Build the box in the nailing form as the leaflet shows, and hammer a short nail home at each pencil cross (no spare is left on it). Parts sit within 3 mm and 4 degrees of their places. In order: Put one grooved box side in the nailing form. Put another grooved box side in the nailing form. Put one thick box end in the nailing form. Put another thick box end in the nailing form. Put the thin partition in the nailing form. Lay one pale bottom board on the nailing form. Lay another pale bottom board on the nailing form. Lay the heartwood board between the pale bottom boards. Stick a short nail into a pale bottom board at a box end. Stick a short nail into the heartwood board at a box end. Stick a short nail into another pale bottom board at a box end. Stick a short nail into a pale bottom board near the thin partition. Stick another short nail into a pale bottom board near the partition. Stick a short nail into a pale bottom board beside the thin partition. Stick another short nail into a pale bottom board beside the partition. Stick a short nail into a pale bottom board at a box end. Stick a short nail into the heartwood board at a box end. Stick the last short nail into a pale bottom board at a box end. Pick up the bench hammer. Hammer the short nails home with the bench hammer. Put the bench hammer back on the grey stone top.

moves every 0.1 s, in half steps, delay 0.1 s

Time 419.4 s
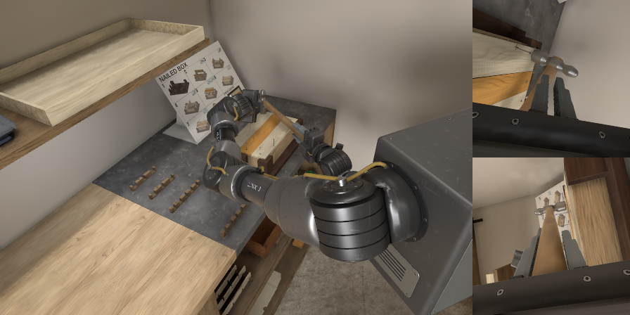C538 R539663496455495589498600505032e631675430 L509655527531544584515410541010e485635407

R519340473549500526500
R511416483
R502480496508500504500
R500494500
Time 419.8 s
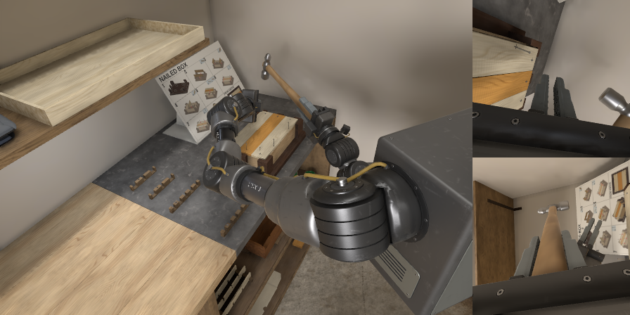C538 R542637491457470585486595526032e631672436 L509655526531544584515410541010e485635407

hold
R502494498
R506494500506502504500
R502540510494504496500
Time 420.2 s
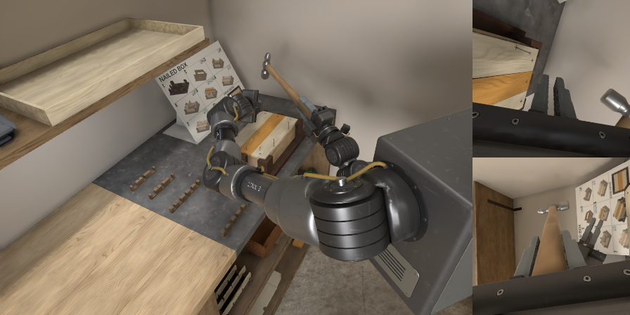C538 R542636491457471585486596526032e630672435 L509655527531544584515410541010e485635407

R481676531455502476500e501524468
R472750537432500465500e500528460
R489622515469500485500e503514482
R509428488525500513500e502494510
